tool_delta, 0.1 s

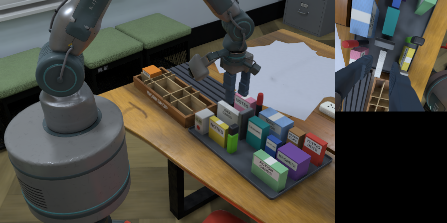R 180 650 980, -1 100 1, -83 -1 -56, 43. Base. Camera 1556, -2 58 82, 100 3 0

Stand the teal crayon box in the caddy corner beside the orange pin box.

R558492507500501500500 B500500500
